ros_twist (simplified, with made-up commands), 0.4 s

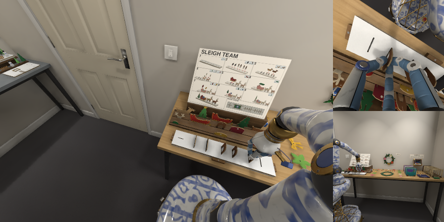R 344 -138 64, -2 -3 -100, 5 100 -3, 4, tips 0 -11 148, 8 6 146, -7 6 147. Base. Head 16 48. Camera 16 173 605, 65 19 -74, 28 -96 0

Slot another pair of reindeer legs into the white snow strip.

twist: {linear: {x: 0.000, y: 0.000, z: 0.011}, angular: {x: 0.00, y: 0.00, z: 0.00}}
gripper: {position: 0.017}
thumb: {thumb_x: 0.000, thumb_y: -0.013, thumb_z: -0.002}
index: {index_x: 0.015, index_y: 0.008, index_z: 0.000}
middle: {middle_x: -0.016, middle_y: 0.008, middle_z: 0.001}
cmd_vel: {linear: {x: 0.000, y: 0.000}, angular: {z: 0.000}}
head: {pan: 0.00, tilt: 0.00}
